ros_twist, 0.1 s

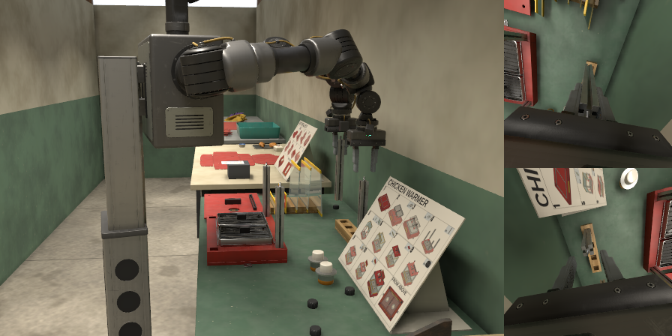R 626 -36 275, 0 0 -100, -98 21 0, 45. L 655 180 292, 0 0 -100, 98 -21 0, 24. Base. Camera -159 -1307 566, 30 93 -20, 95 -31 0

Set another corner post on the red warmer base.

right_twist: {linear: {x: -0.009, y: 0.006, z: -0.103}, angular: {x: 0.00, y: 0.00, z: 0.00}}
right_gripper: {position: 0.045}
left_twist: {linear: {x: 0.000, y: 0.000, z: 0.000}, angular: {x: 0.00, y: 0.00, z: 0.00}}
left_gripper: {position: 0.000}
cmd_vel: {linear: {x: 0.000, y: 0.000}, angular: {z: 0.00}}
